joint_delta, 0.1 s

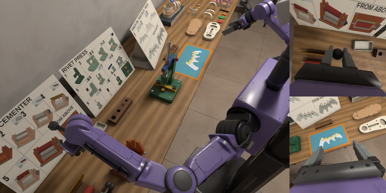R joints 133 108 85 134 58 103 -10, 412 -398 996, 67 6 -74, 9 -100 0, 94. L joints 135 85 58 75 59 97 -29, 506 646 909, 37 9 -92, 22 -98 -1, 32. Torso joints 584. Base. Camera 51 756 1649, 43 -50 -75, -75 -66 0

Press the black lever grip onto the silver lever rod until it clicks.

L537501515595463576529490 B500500500
